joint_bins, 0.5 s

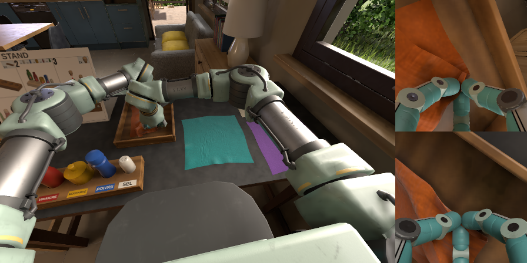R joints 92 1 -96 86 -143 95 58, 570 88 26, 44 5 -90, -90 -2 -44, 2, tips 0 -9 145, 8 5 144, -9 5 144. L joints 89 13 -95 58 -133 74 32, 752 97 28, 53 -1 -85, 85 3 53, 4, tips 0 9 148, 9 -5 148, -9 -5 147. Torso joints 237. Base. Head -10 48. Camera 105 -13 471, 65 -12 -75, -17 -98 0

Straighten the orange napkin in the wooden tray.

128 130 128 131 127 128 129 0 128 128 127 128 128 128 129 128 128 128 127 128 129 127 128 130 0 128 123 127 123 130 126 132 131 126 128 128 128 128 128 128
